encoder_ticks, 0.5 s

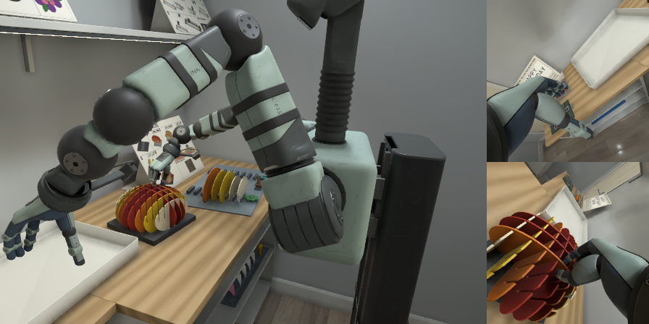R joints 110 31 4 53 -43 -45 -66, 622 -304 134, 15 4 -99, 34 94 9, 5, tips 13 26 104, 13 53 105, 5 36 60, -8 33 54. L joints 154 -13 -58 122 -55 -10 -15, 440 349 298, 0 0 -100, -100 0 0, 81, tips 13 10 103, 18 -89 104, 3 -89 105, -11 -90 102. Torso joints 730. Base. Camera 49 712 607, 24 -92 -31, -96 -27 4
3299,2397,2094,2647,1560,1532,1292,5,13,26,104,13,53,105,5,36,60,-8,33,54,3803,1903,1391,3436,1423,1936,1882,81,13,10,103,18,-89,104,3,-89,105,-11,-90,102,730,0,0,2048

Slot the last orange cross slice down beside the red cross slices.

3467,2414,1968,2795,1592,1601,1326,4,13,26,104,13,52,105,5,36,62,-8,34,56,3804,1902,1391,3436,1423,1935,1882,81,13,10,103,18,-89,104,3,-89,105,-11,-90,102,730,0,0,2048
